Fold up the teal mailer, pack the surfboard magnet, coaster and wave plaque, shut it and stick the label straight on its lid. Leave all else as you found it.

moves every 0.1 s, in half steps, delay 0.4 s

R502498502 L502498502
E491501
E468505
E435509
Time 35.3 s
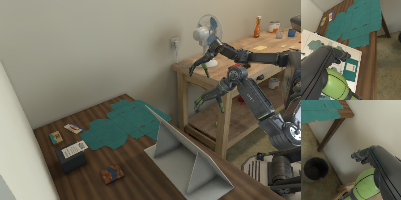C529 R564645576499600500409500541096t515488623i521606624m504606625r487607622l472604602e644632605 L553639462499600500591500458096t515512623i521394624m504394625r487393622l472396602e609638401

E402514
E376517
E364519
E367519
L503496501 E385516
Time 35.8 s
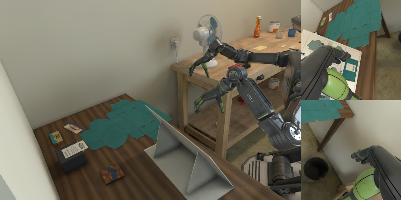C529 R564646576500600500409500541096t515488623i521606624m504606625r487607622l472604602e644632605 L553640462500600500591500458096t515512623i521394624m504394625r487393622l472396602e609638401

E416512
E451507
hold
hold
hold
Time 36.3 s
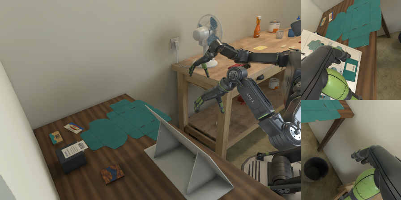C529 R564645576500600500409500541096t515488623i521606624m504606625r487607622l472604602e644632605 L553639462500600500591500458096t515512623i521394624m504394625r487393622l472396602e609638401

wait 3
E503500
E516499
E539498
E567497
E596496
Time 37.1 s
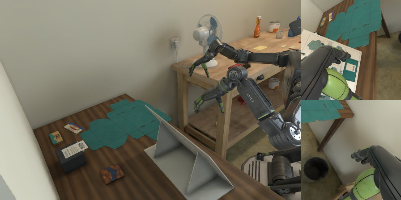C529 R564646576500600500409500541096t515488623i521606624m504606625r487607622l472604602e644632605 L553639462500600500591500458096t515512623i521394624m504394625r488393622l472396602e609638401

E621494
E643493
E658493
E667492
E668492
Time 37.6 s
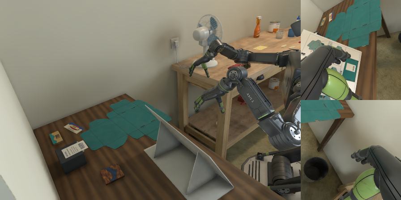C529 R564646576500600500409500541096t515488623i521606624m504606625r487607622l472604602e644632605 L553639462500600500591500458096t515512623i521394624m504394625r487393622l472396602e609638401

E663492
E651493
E634494
E610495
E582496
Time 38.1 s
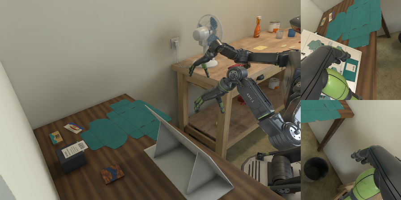C529 R564646576500600500409500541096t515488623i521606624m504606625r487607622l472604602e644632605 L553639462500600500591500458096t515512623i521394624m504394625r487393622l472396602e609638401

E552498
hold
R503498500
hold
hold
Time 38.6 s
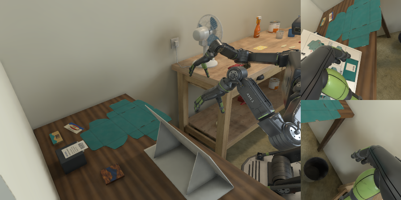C529 R564645576500600500409500541096t515488623i521606624m504606625r487607622l472604602e644632605 L553639462500600500591500458096t515512623i521394624m504394625r487393622l472396602e609638401

hold
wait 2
E490502
E467508
E436516
E404524
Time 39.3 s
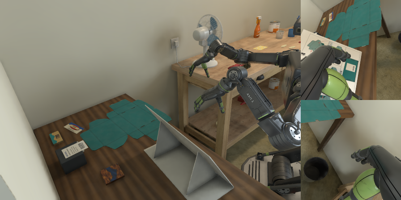C529 R564646576500600500409500541096t515488623i521606624m504606625r487607622l472604602e644632605 L553639462500600500591500458096t515512623i521394624m504394625r488393622l472396602e609638402

E377531
E358535
E350537
E353537
E367533
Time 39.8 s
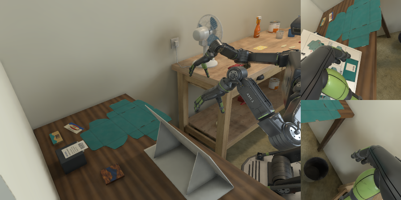C529 R564646576500600500409500541096t515488623i521606624m504606625r487607622l472604602e644632605 L553639462500600500591500458096t515512623i521394624m504394625r488393622l472396602e609638402

E391527
E424519
hold
hold
hold
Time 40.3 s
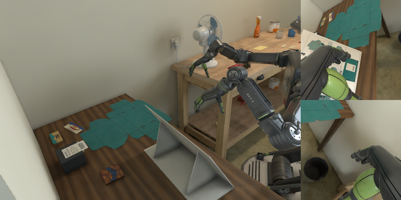C529 R564646576500600500409500541096t515488623i521606624m504606625r487607622l472604602e644632605 L553639462500600500591500458096t515512623i521394624m504394625r488393622l472396602e609638402

hold
hold
hold
hold
R503496501 L503496501
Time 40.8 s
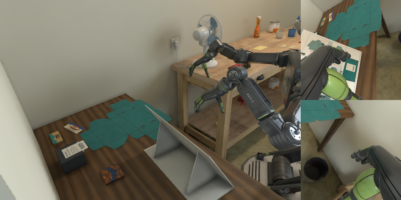C529 R564646576500600500409500541096t515488623i521606624m504606625r487607622l472604602e644632605 L553639462500600500591500458096t515512623i521394624m504394625r487393622l472396602e609638401

R503486501e500488500 L503486501e500488500
R503472501e500474500 L503472501e502474499
R503458501e500460500 L503458501e502460499
R503448501e499454498 L503448501e498454501
R503444501e497452497 L503442501e494456505
R504452500e499458498 L504452500e495462504
R504460500e499462498 L504460500e500464500
R503462501e499462498 L503460501e500462500
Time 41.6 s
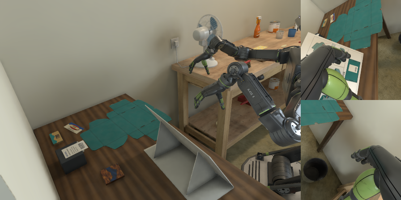C529 R564639576499600500409500541096t515488623i521606624m504606625r487607622l472604602e644626605 L553633462500600500591500458096t515512623i521394624m504394625r488393622l472396602e609632402

R503460501e499462498 L503460501e500462500
R503460501e499464498 L503462503e500464500
R503462501e499464498 L503462501e500464500
R503462501e500464500 L503460501e500464500
R503462501e500464500 L503462501e500464500
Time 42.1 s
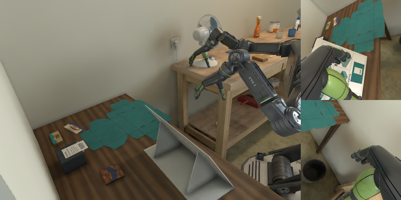C529 R564627576500600500409500541096t515488623i521606624m504606625r487607622l472604602e644615605 L553620462500600500591500458096t515512623i521394624m504394625r487393622l472396602e608621402

R503470501e500470500 L503470501e504468498
R503484501e501482502 L503484501e506476495
hold
L504498500
hold
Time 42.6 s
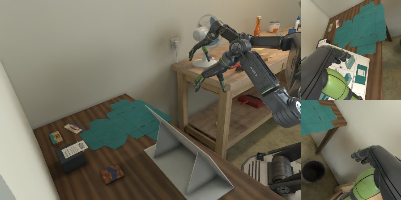C529 R564617576499600500409500541096t515488623i521606624m504606625r487607622l472604602e644604605 L553611462500600500591500458096t515512623i521394624m504394625r487393622l472396602e608611402

hold
hold
B503500502
B510501507
B518502513
B526503519
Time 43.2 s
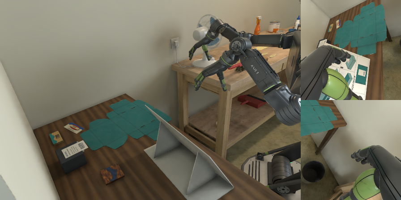C529 R564616576500600500409500541096t515488623i521606624m504606625r487607622l472604602e644602605 L553610462500600500591500458096t515512623i521394624m504394625r488393622l472396602e609608401

B533504524
R499500503 B539505529
B544505533
B549506537
B552507539
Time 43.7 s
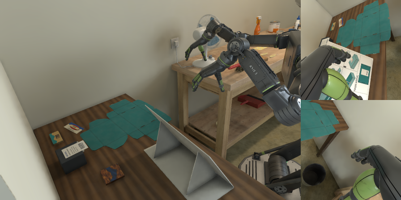C529 R553616572499600500407499537096t515488623i521606624m504606625r487607622l472604602e628602605 L547610458499600500593501463096t515512623i521394624m504394625r487393622l472396602e604608400

R502498501 B555507541
B556507541
B556508541
B555508540
B552507539
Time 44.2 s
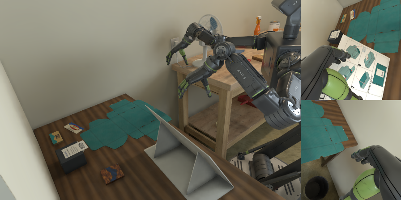C529 R520616560500600500403500524096t515488623i521606624m504606625r487607622l472604602e588602602 L529610446500600500597500475096t515512623i521394624m504394625r487393622l472396602e593608395

B548506536
B543505533
B538505528
B532504524
B525503519
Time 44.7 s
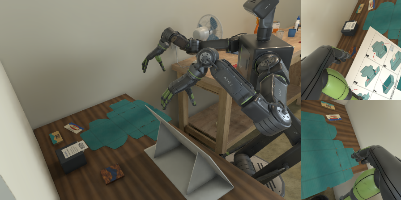C529 R484616540500600500400500509096t515488623i521606624m504606625r487607622l472604602e547602593 L511610429500600500600500490096t515512623i521394624m504394625r487393622l472396602e583608389

B517502513
B509501506
B506499505
B513495511
B526491521
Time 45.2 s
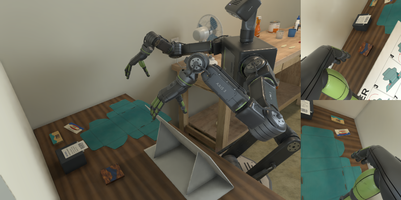C529 R465616526500600500400500500096t515488623i521606624m504606625r487607622l472604602e527602586 L502610417500600500600500499096t515512623i521394624m504394625r487393622l472396602e578608385

B536489529
B538488531
B534490527
B522493518
hold
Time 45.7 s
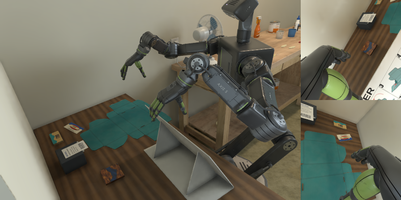C529 R460615521499600499400499496096t515488623i521606624m504606625r487607622l472604602e516602583 L501609414499600500600501504096t515512623i521394624m504394625r487393622l472396602e575608385

hold
hold
hold
hold
hold
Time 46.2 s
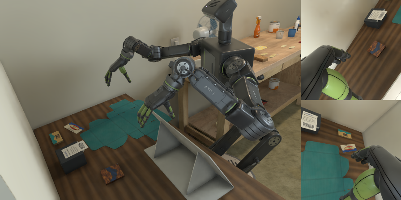C529 R441617513500600500401500487096t515488623i521606624m504606625r487607622l472604602e496602579 L491610410500600500599500512096t515512623i521394624m504394625r487393622l472396602e573608386

hold
hold
hold
hold
L499504522503486488500t500492501i500507501m500508500r500508500l500506503
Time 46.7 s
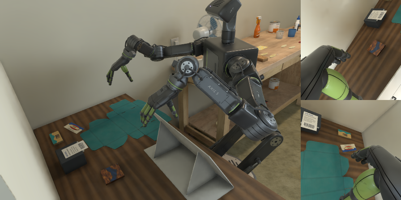C529 R443616513500600499401500488096t515488623i521606624m504606625r487607622l472604602e497602579 L493610410500600500599500511096t515512623i521394624m504394625r487393622l472396602e572608387

L497510540507470477500t500489501i500512501m500512500r500512500l500509505e438500517
L494510548509464473500t500487501i500514501m500512500r500512500e435488519
L499508546509464475500t500488500i500511500m500512500r500512500l501506503e448480516
L503508543507468477500t500488500i500511500m500512500r500512500l501509503e456478515
L502508534506472481500t500488500i500511500m500512500r500512500l500510502e466472512
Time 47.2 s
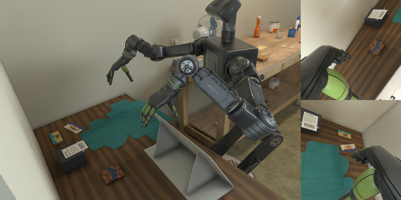C529 R444616513500600500401500488096t515488623i521606624m504606625r487607622l472604602e497602579 L494610411503600501599497515096t515510624i521396625m504395625r488395622l472397603e569608387

L501506526506480485500t500495500i500502500m500501500r500506500l500508501e481474506
L502502518503486490500t501482498i500508499m500504499r500505500l500506500e490480503
R502498502 Lt500501500i500501500m500501500l500504500e496490502
Lt501486498i500510499m500507499
L502498502500500500500t499505500i500500501m500503500
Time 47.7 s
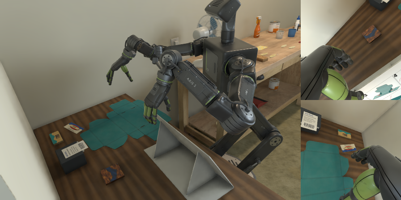C529 R443616513500600499401500488096t515488623i521606624m504606625r487607622l472604602e497602579 L493614423523596513586474544059t515490624i521417626m504416625r488416622l473412609e556603391

Lt499503500i500499500
L504500504t499499501i500504500m500504501r500506500l500506500
L509510507m500511501r500511500l500511500e513498493
L515522510i500505500r500510500l500506500e523494489
L519528512t500496500i500505500m500506500r500505500l500505500e528494487
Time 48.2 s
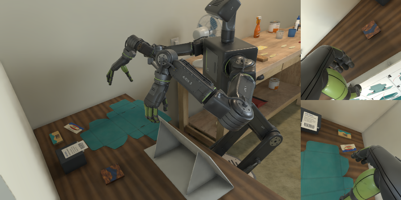C529 R443616513500600499401500488096t515488623i521606624m504606625r487607622l472604602e497602579 L493614425526595516582469549043t516480624i521424626m504421625r488420622l472419609e555600392

L519530512t500496500i500504500m500502499r500502500l500503500e525492489
L519530512t500496499i500502499m500502499
L517530512t501486496i500507498m500505498
L517530512t500495499i500503500m500501500
L517528510t501489497i500506499m500502499
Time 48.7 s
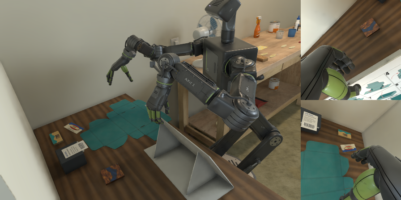C529 R443616513500600499401500488096t515488623i521606624m504606625r487607622l472604602e497602579 L496619426526595516582469549032t515477624i521429625m504432626r488431622l472427609e559599390

L511516507t499507502i500497501m500497501
L506504505
hold
hold
hold
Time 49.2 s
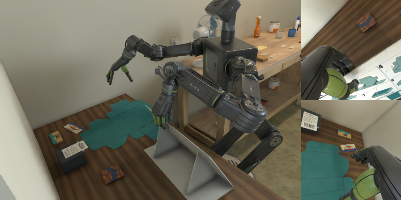C529 R443616513500600499401500488096t515488623i521606624m504606625r487607622l472604602e497602579 L500628429527595516582469549014t516465622i521437624m504435624r488432622l472430609e565600388

hold
L502496502
L504494504
hold
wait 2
Lt501495500i500504500m500505500r500505500l500505500
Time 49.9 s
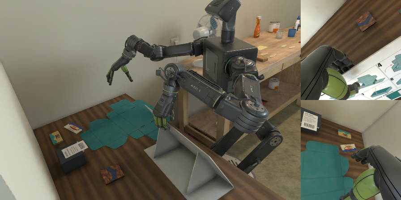C529 R443616513500600499401500488096t515488623i521606624m504606625r487607622l472604602e497602579 L500628429526595516582469548026t514474624i521432625m504432625r488432622l472430609e565600388

hold
Li500504500m500505500r500505500l500505500
Lt500497500i500504500m500505500r500505500l500505500
Lt500497500i500504500m500505500r500505500l500503500
Lt500497500i500504500m500505500r500505500l501500500
Lt500497500i500504500m500505500r500506500
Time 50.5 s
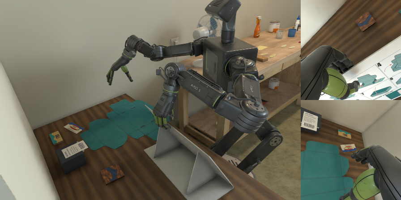C529 R443616513500600499401500488096t515488623i521606624m504606625r487607622l472604602e497602579 L500628429526595516582469548018t515470624i521436625m504436625r488436622l472434609e564600388

Lt500497500i500504500m499500500r500501500l500498500
Lt500497500i500505500m500499500
Lt500496500i500505500r500498499
Li500501500
Lt500496501i500499500
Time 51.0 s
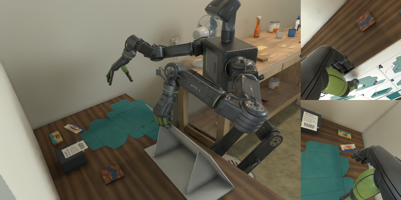C529 R443616513500600499401500488096t515488623i521606624m504606625r487607622l472604602e497602579 L500628429526595516582469548008t515465624i521442625m504443626r487443622l473436609e564600388

Lt500496501
Lt500496500
Lt500497498i500505499m500502499l500501500
Lt501492496i500508498m500504499
Lt501486494i499511496m500505498r500502500
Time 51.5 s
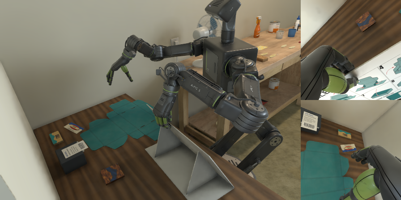C529 R443616513500600499401500488096t515488623i521606624m504606625r487607622l472604602e497602579 L500628429526595516582469548003t515461625i521443626m504441626r487441621l472435609e564600388

Lt501485494l500501500
Lt501485494i499510496m500504498
Lr500502499l500501500
Ll500501500
hold
hold
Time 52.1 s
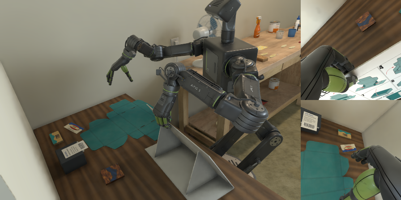C529 R443616513500600499401500488096t515488623i521606624m504606625r487607622l472604602e497602579 L500628429526595516582469548000t515457624i521445626m504443625r487442621l472437609e564600388

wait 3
L502496500
L505496494
L505494491
L505494491
L505494491
L505496491
hold
L502496498
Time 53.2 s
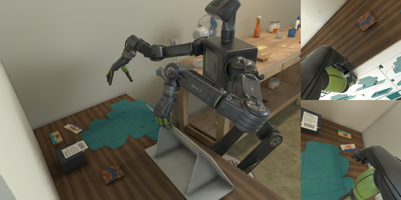C529 R443616513500600499401500488096t515488623i521606624m504606625r487607622l472604602e497602579 L501628428527595516582469548000t515457624i521445626m504443625r487442621l472438609e566600388

Lt502487495i499511496l500501500
hold
hold
L507492491
L511488473
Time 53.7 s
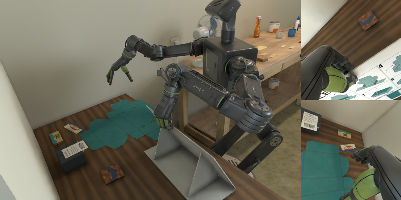C529 R443616513500600499401500488096t515488623i521606624m504606625r487607622l472604602e497602579 L501628426526595516582469548000t515457624i521444626m504443625r487442621l472438609e567600387

L515490453
L519494438
L523496422
L526496414
L526496410
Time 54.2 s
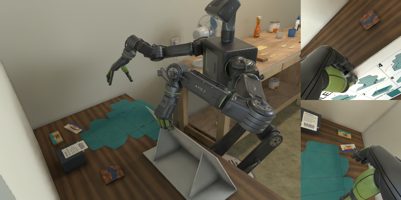C529 R443616513500600499401500488096t515488623i521606624m504606625r487607622l472604602e497602579 L502627423526595516582469549000t516457624i521444626m504444625r487443621l472439609e570599386

L526496410
L526496410
L528496411t499487495i499512495m500501500l500501500
L529496409
L526496410
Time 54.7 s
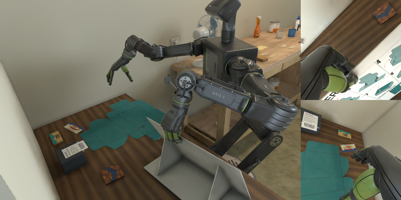C529 R444616513500600499401500488096t515488623i521606624m504606625r487607622l472604602e497602579 L508627401527595516582469548000t517458624i521444626m504445624r487443621l472439609e585597384

L526496410
L526496410
L526498410498500502500
L526498412t498487495m500502499l500501500
L525498422
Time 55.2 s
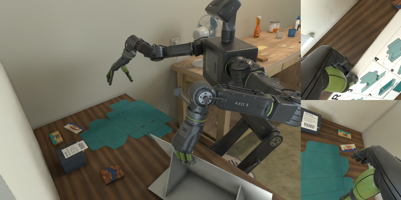C529 R443616513500600499401500488096t515488623i521606624m504606625r487607622l472604602e497602580 L515627376527595517582468548000t517458624i521443626m504445624r487443621l472440609e595594384

L521500436
L515500455
L509498471
L506498487
L504500498
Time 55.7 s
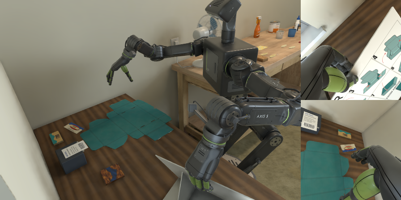C529 R443616513500600499401500488096t515488623i521606624m504606625r487607622l472604602e497602580 L521627352526595517582469549000t517458624i521443626m504446624r487443621l472440609e596594384

hold
hold
Lt497488495i500514495l500501500
hold
R499504506 Lt497491496i499510496
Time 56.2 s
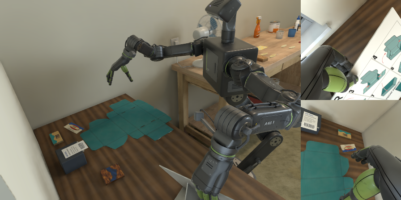C529 R443616513500600499401500488096t515488623i521606624m504606625r487607622l472604602e497602580 L524628344526595516582469549000t517458624i521443626m504446624r487443621l472441609e594595384

R490532531500498496500 Lt499497499i499503499m500501500
R479562560501496494500 Lt500501500i499499500m500499500r500499500l500498500
R473578573501496492500 L502496504t500503500i500497500m500496500r500496500l500496500
R473578573501498492500 Lt500505500i500495500m500494500r500494500l500493500
R474576571501498492500 Lt499518500i500485499m500483501r500483501l501489500
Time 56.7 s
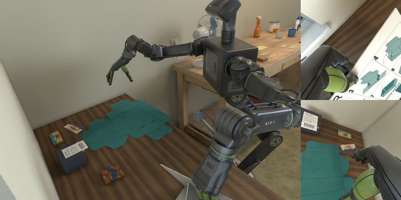C529 R443617514500600500401500487096t515488623i521606624m504606625r487607622l472604602e497604582 L524628344526595516582469549000t517458624i521443626m504446624r487443621l472441609e594594384

R474576569501496492500 L500490498t499523500i500479498m500480501r500480501l500486501
R474576567501496494500 L488452484i500485499r500488501l500487500
R472578569501496494500 L480412480t499510500i500494500m500492500r500495500l500491500
R471578573501498492500 L496414520r500499500l500495499
R471578573501498492500 L520440569
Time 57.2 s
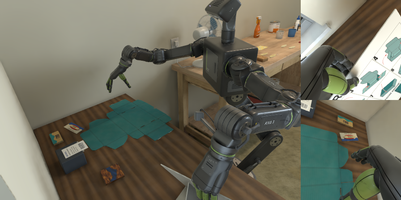C529 R436636531507600501401507485096t515488623i521606624m504606625r487607622l472604602e501613592 L524628344526595516582469548013t517465624i521436626m504439624r487436621l472434609e594594384

R476574572501496494500 L539470599498502500500
R478572568501496494500 L539496615500504500500e586488502
R477566564501498494500e500508496 L520520619502508500500e570494508
R478560554503498494500e497500492 L498538619502512502500e548498506
R481542538e497502490 L482548617502516502500
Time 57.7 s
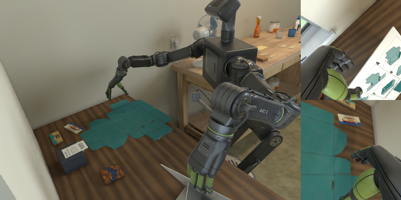C529 R428658549515599503403515482096t515488623i521606624m504606625r487607622l472604602e505621599 L522612348526595516582469549047t515484624i521422625m504422625r487422622l472420609e588595384

R489528525500498498500 L480552617502518502500
R496512514 L482550617502518502500
L482550617502518502500
L480550617502518502500
L481550615502516502500
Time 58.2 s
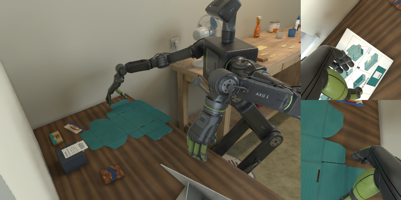C529 R422675564520598505404521480096t515488623i521606624m504606625r487607622l472604602e506623598 L526619378527596512586471541047t515484624i521422625m504422625r487422622l472420609e605593386

L481550615502516504500
L481550613502518504500
L481550615500518502500
L481550615500518502500
L483550613500518502500e403532507
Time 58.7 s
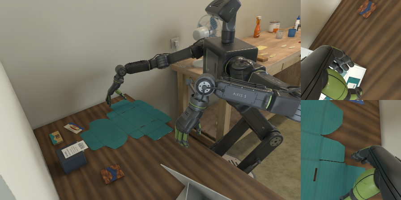C529 R422677566520598504405521479096t515488623i521606624m504606625r487607622l472604602e505623598 L519634412526596508593473525047t515484624i521422625m504422625r487422622l472420609e598594385

L483550613500516502500e395536516
L485546613500516504500
L491548616502516504500
L499546615500516502500
L509544614500516502500
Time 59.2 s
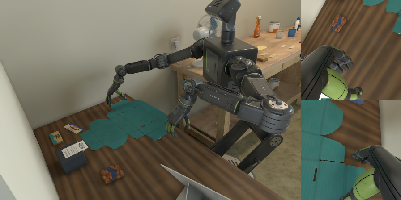C529 R421677566520598505405521479096t515488623i521606624m504606625r487607622l472604602e505624598 L514647439526597503596474510047t515484624i521422625m504422625r487422622l472420609e580601385

L515542616500516502500
L517542617500514502500
L517540617500514504500e417552589
L517540615502514504500e428546596
L516536605502514502500e443538592
